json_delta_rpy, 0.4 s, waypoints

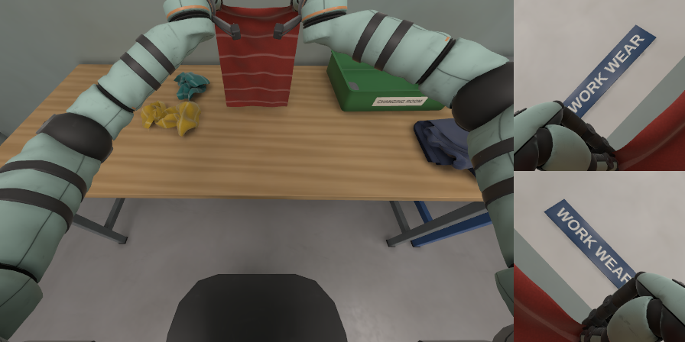R 770 -96 359, 80 6 -60, 60 4 80, 0, tips 13 31 105, 18 41 105, 5 39 104. L 770 96 359, 80 -5 -60, -60 4 -80, 0, tips 13 -33 105, 17 -43 106, 5 -42 105. Base. Head 0 48. Camera 149 0 534, 55 0 -84, 0 -100 0

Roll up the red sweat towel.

{"right": {"position": {"x": 17.8, "y": 0.6, "z": 19.1}, "rotation": {"roll": 0.1, "pitch": -2.9, "yaw": 0.1}, "thumb": {"thumb_x": 2.5, "thumb_y": 26.7, "thumb_z": -12.8}, "index": {"index_x": -3.1, "index_y": -17.2, "index_z": -8.8}, "middle": {"middle_x": -0.7, "middle_y": -7.4, "middle_z": -4.5}}, "left": {"position": {"x": 17.8, "y": 0.5, "z": 19.8}, "rotation": {"roll": -0.1, "pitch": -3.1, "yaw": -0.6}, "grip": 0.01, "thumb": {"thumb_x": 2.9, "thumb_y": -27.6, "thumb_z": -13.0}, "index": {"index_x": -1.0, "index_y": 17.0, "index_z": -8.0}, "middle": {"middle_x": -0.7, "middle_y": 6.5, "middle_z": -3.6}}, "base": {"forward": 0.3, "left": -0.2, "turn_left": 0.0}, "head": {"pan": -0.1, "tilt": 0.0}}
